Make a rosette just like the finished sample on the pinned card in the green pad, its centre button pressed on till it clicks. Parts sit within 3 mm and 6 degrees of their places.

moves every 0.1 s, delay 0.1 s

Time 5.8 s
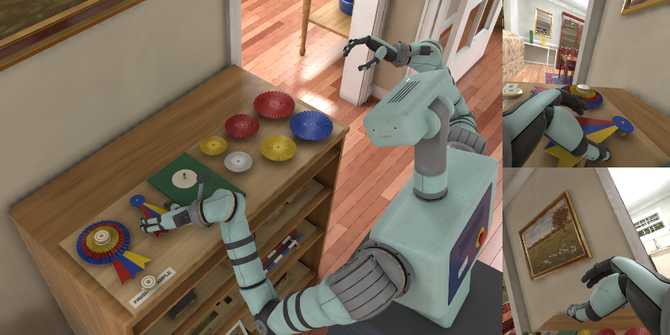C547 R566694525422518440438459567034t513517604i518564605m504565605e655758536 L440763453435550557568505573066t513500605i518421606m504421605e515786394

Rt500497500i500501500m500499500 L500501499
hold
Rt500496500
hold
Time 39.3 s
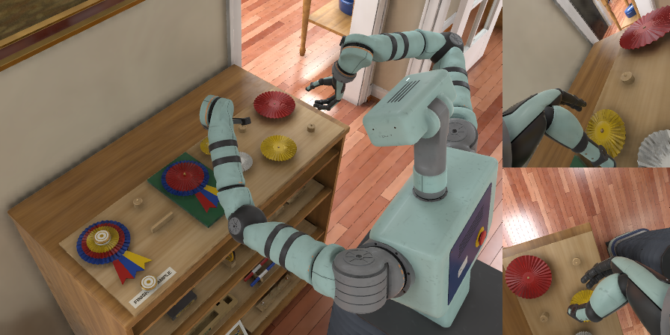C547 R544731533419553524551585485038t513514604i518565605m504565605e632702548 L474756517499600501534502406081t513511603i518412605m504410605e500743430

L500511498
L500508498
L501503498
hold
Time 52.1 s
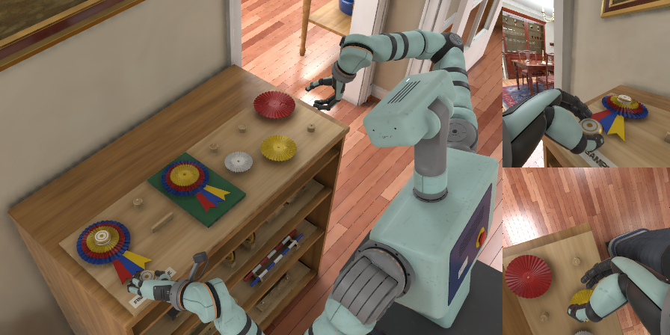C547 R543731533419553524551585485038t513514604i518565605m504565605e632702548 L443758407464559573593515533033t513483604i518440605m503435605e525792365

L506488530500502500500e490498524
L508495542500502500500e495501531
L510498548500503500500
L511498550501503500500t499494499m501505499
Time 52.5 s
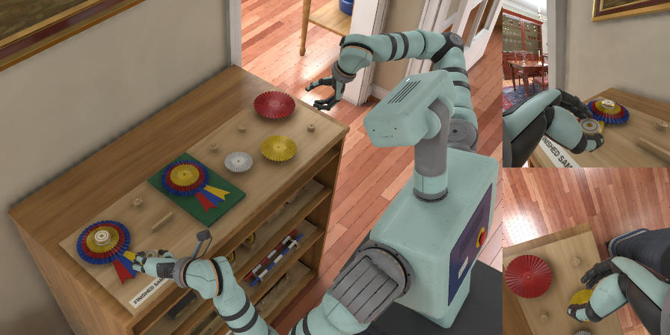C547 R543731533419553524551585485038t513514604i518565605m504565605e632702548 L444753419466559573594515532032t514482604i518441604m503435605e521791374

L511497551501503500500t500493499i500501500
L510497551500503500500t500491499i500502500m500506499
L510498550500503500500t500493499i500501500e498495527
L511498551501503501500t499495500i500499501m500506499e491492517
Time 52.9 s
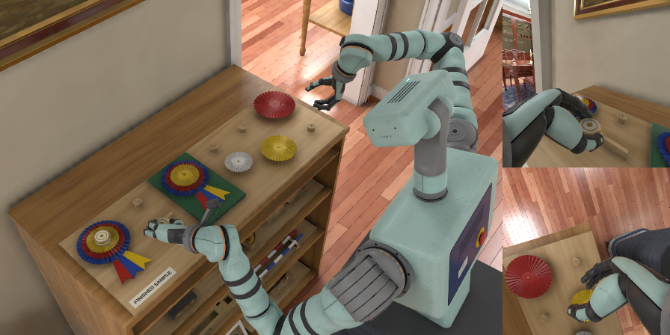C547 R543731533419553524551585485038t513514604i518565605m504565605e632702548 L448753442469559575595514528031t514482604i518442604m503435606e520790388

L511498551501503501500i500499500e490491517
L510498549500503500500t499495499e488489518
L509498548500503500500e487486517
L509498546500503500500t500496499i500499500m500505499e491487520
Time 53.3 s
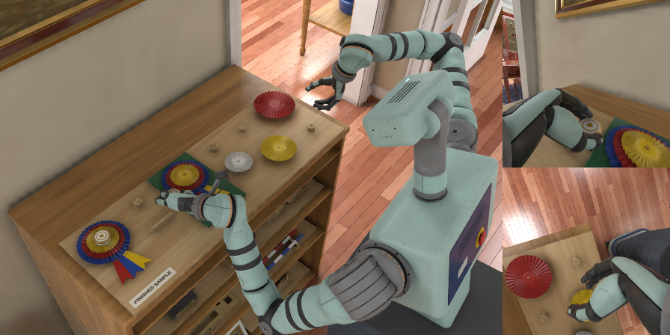C547 R543731533419553524551585485038t513514604i518565605m504565605e632702548 L452753465472559576596515524031t514482605i518441605m503435606e516787397

L508499538e493489517
L507501530501501500500t500494499i500501500e489489509
L504501520501501500500t500493499m501506498e491492504
L502501511e496496504
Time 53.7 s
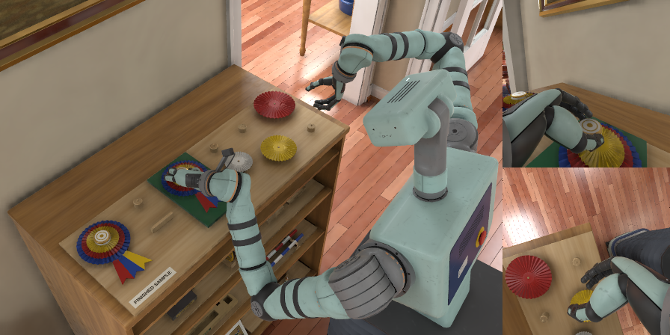C547 R544731533419553524551585485038t513514604i518565605m504565605e632702548 L456753483474559577596515521032t514482604i518441605m503435606e512781404

L501500504t499494499
L501499500t499497499i500498500m500505499
hold
hold
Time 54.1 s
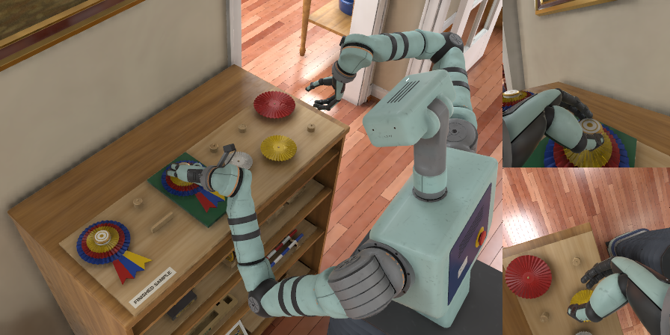C547 R544731533419553524551585485038t513514604i518565605m504565605e632702548 L456754487474559577597515521031t514482604i518442605m503435605e511780405

Lt499495499
Lt500494499i500501500
L500499498
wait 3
L501501499
L502503499499500501500
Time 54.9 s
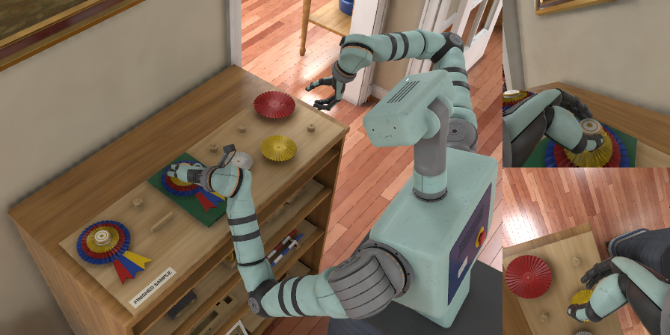C547 R544731533419553524551585485038t513514604i518565605m504565605e632702548 L456754486474559577597515521032t514483604i518441605m503435605e511781404

L502504499
L501505499
L500505498
L500503498
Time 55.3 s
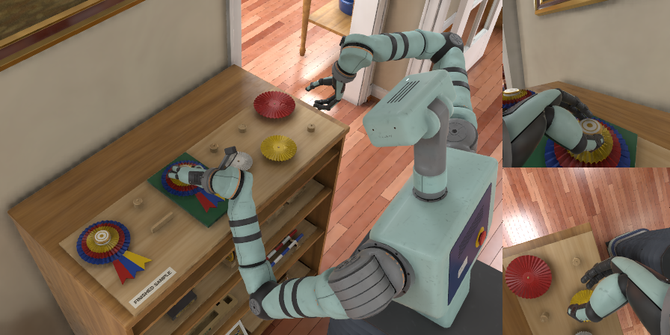C547 R544731533419553524551585485038t513514604i518565605m504565605e632702548 L457756487474559576597516521032t514483604i518441605m503435605e512782403

L500501499
hold
hold
Lt499496500m500504499
Lt500499500m500501500
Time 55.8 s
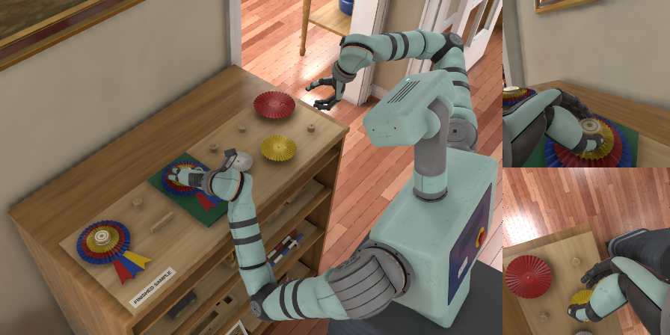C547 R544731533419553524551585485038t513514604i518565605m504565605e632702548 L456758486474559576597516521032t514483604i518441605m503435605e512782403

Lt500501500i500499500m500499500
Lt500501500i500498500m500499500
Lt500502500i500497500m500498500
Lt500502500i500497500m500497500
Lt500506500i500493501m500494500
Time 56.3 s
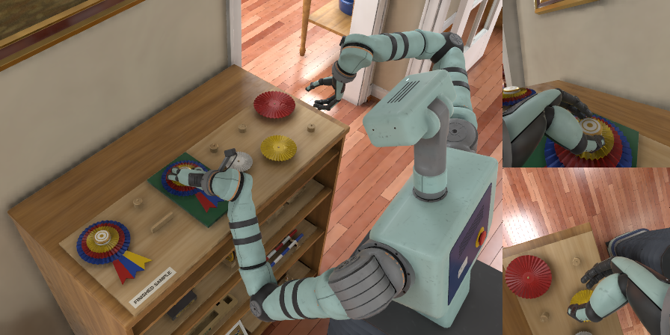C547 R544731533419553524551585485038t513514604i518565605m504565605e632702548 L456758486474559576597516521036t514485604i518439605m503433606e512782403

Lt499507500i500492501m500496500
Lm500498500
hold
hold
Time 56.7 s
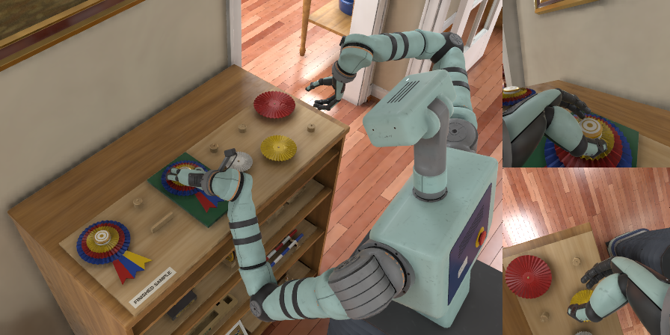C547 R544731533419553524551585485038t513514604i518565605m504565605e632702548 L456758486474559576597516521049t513491604i518431606m503429605e512782403

Lt499502500i500499500
hold
L501497499
L501496499
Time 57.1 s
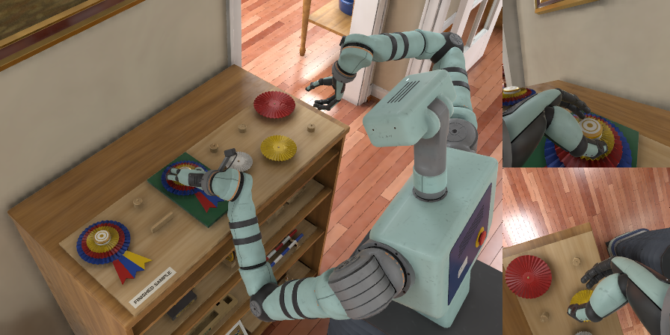C547 R544731533419553524551585485038t513514604i518565605m504565605e632702548 L456757486474559576597516521050t513492604i518430606m503429605e512782403

L500493499
L501490499t500499500
L507489500
L513489502e502498507
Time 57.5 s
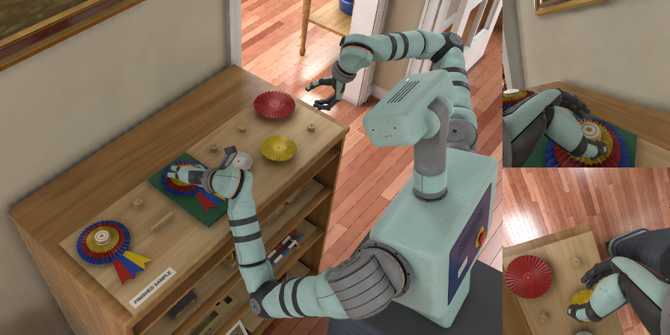C547 R543731533419553524551585485038t513514604i518565605m504565605e632702548 L457755487474559576597516521051t512492604i518430606m503429605e512781404

L516494503e499498502
L516500503e497499498
L510504502e498500496
L504506500e499501496
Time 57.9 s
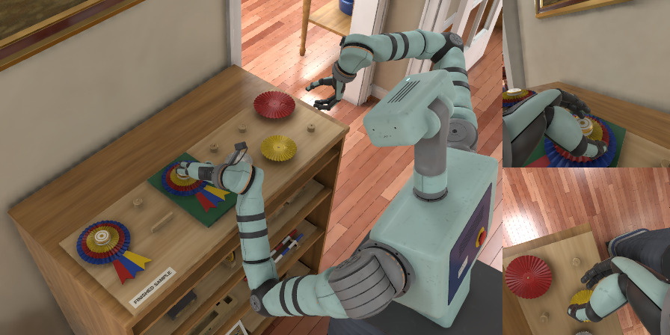C547 R544731533419553524551585485038t513514604i518565605m504565605e632702548 L463754488474559576596516521050t512492604i518430606m503429605e512781405

L501506499
L500505499
L500506499m499501500
L499507499
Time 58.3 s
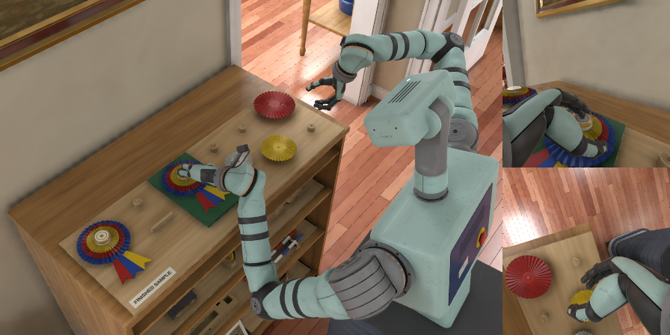C547 R544730533419553524551585485038t513514604i518565605m504565605e632702548 L464756488473559576596517521051t512492604i518430606m505428605e513782404

L499506499m498503500
hold
Lm496504501
L498504500
Lt500503500i500496500m497501501
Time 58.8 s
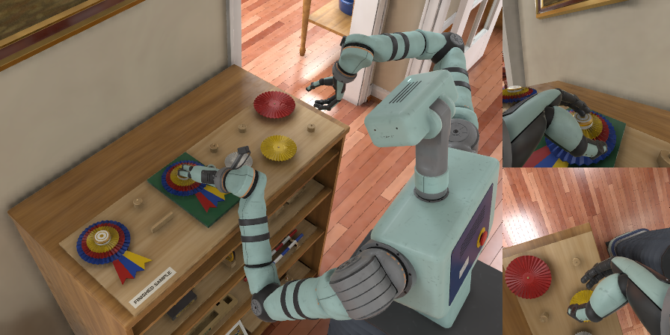C547 R544731533419553524551585485038t513514604i518565605m504565605e632702548 L464756488473558576596518521051t512492604i518430606m506427605e513782403

L498500500t500509500i500491500m496494501
L499494500t500512500i500488500m495489501
L498485499m494487501
L498475496m496491500
L497475487m501498499e493492504
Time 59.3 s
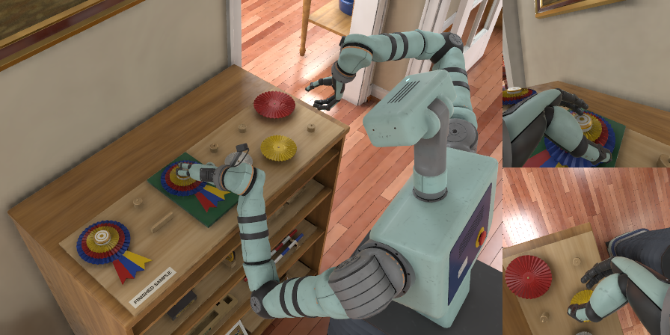C547 R543731533419553524551585485038t513514604i518565605m504565605e632702548 L463753488474559576597516520074t512504604i518417606m501416606e512780407

L492481476m503501499e491496493
L486487465e491501482
L481493457e492503474
L480495454e492504470
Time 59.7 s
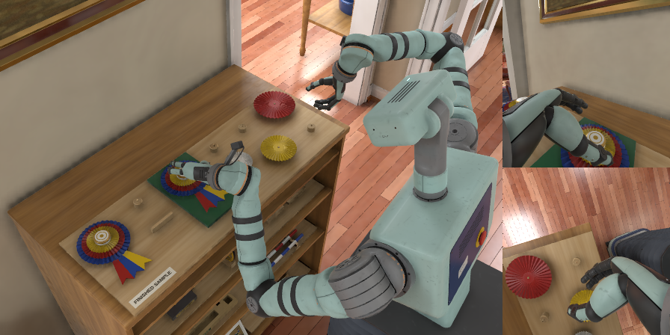C547 R544731533419553524551585485038t513514604i518565605m504565605e632702548 L459746477474559576597516520075t512504604i518417606m503416605e509780400

L481495453e492503469
L481495453e493502468
L480495454e493500467
L480495454e494498467
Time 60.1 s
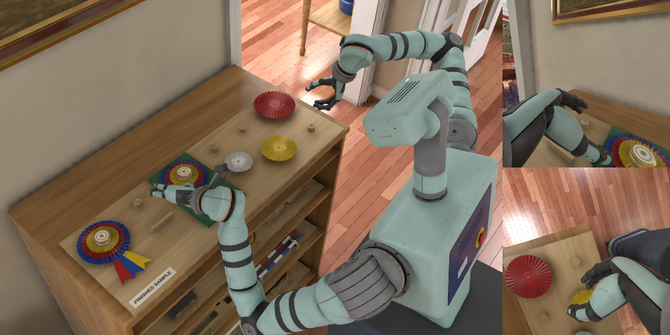C547 R543731533419553524551585485038t513514604i518565605m504565605e632702548 L451744459474559576597516520075t512504604i518417606m503416605e507781389

L481495453e496497467
L481496453e497496467
L481496454
L481495454
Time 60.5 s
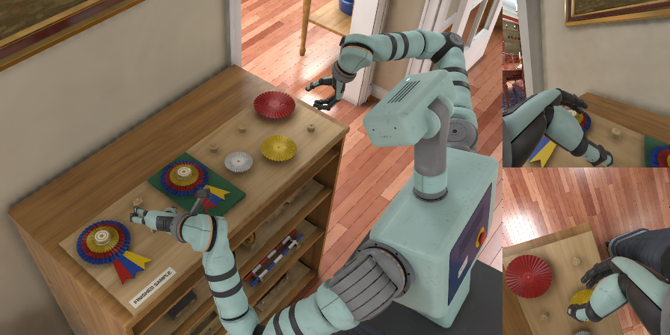C547 R543730533419553524551585485038t513514604i518565605m504565605e632702548 L443743438474559577597516520075t512504604i518417606m503416605e505780374

L481495456
L484495462
L488496469
L492497479
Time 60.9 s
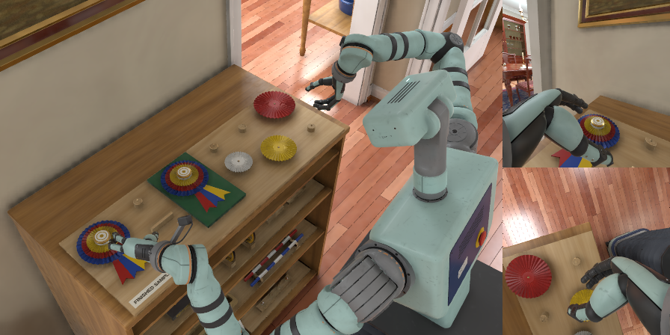C547 R543730533419553524551585485038t513514604i518565605m504565605e632702548 L434741418474559577597516520075t512504604i518417606m503416605e505777359

L495498488
L498498494
hold
hold
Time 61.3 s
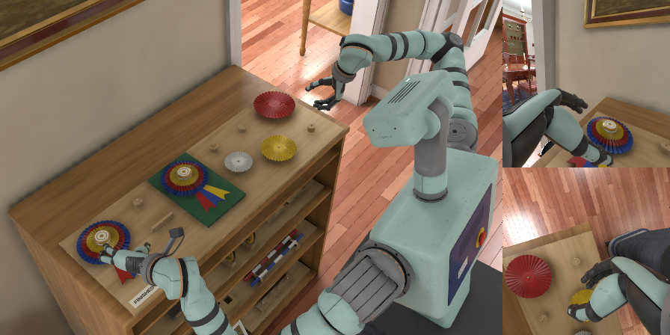C547 R543731533419553524551585485038t513514604i518565605m504565605e632702548 L432741413474559577597516520075t512504604i518417606m503416605e505777358

hold
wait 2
L502499501
hold
hold
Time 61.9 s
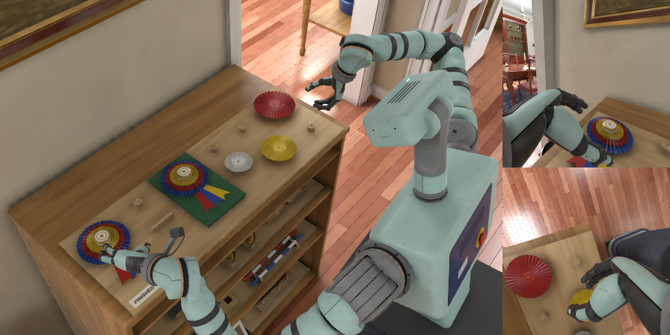C547 R543731533419553524551585485038t513514604i518565605m504565605e632702548 L433741414474559576597516521075t512504604i518417606m503416605e505777358

hold
hold
hold
hold
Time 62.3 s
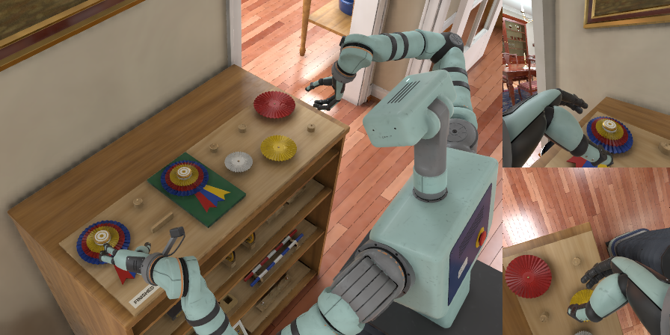C547 R543731533419553524551585485038t513514604i518565605m504565605e632702548 L433741414474559576597516521075t512504604i518417606m503416605e505777358

hold
hold
hold
hold
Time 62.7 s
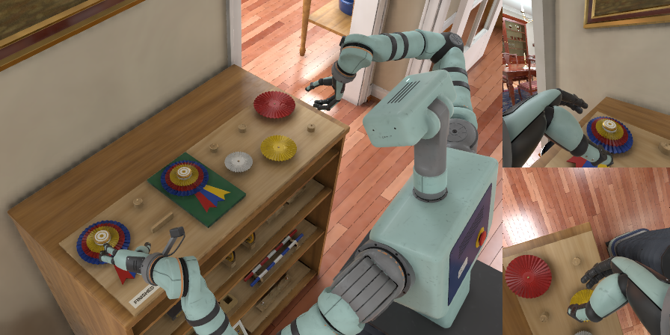C547 R543731533419553524551585485038t513514604i518565605m504565605e632702548 L433741414474559576597516521075t512504604i518417606m503416605e505777358

done
